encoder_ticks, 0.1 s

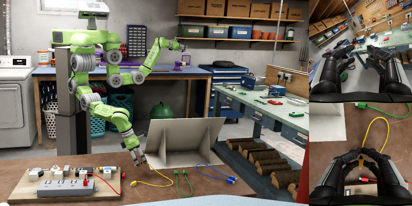R joints 34 -27 83 40 44 -91 54, 510 -404 69, 43 5 -90, 43 -89 15, 0, tips 18 -3 147, 18 8 147, -18 11 145, -18 -11 145. L joints 40 4 78 69 139 81 -133, 495 641 586, 54 83 -10, 71 -52 -48, 29, tips 18 23 147, 18 -23 146, -18 -23 146, -18 23 146. Torso joints 770. Base. Camera 916 -1625 726, -26 93 -26, 96 28 4
2440,1738,2996,2498,2552,1009,2658,0,18,-3,147,18,8,147,-18,11,145,-18,-11,145,2505,2099,2934,2832,3627,2969,534,29,18,23,147,18,-23,146,-18,-23,146,-18,23,146,770,0,0,2048

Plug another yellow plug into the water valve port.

2459,1739,3013,2490,2584,976,2655,0,18,29,124,18,-35,113,-18,-30,117,-18,30,117,2505,2099,2935,2832,3627,2969,534,29,18,23,147,18,-23,146,-18,-23,146,-18,23,146,770,0,0,2048
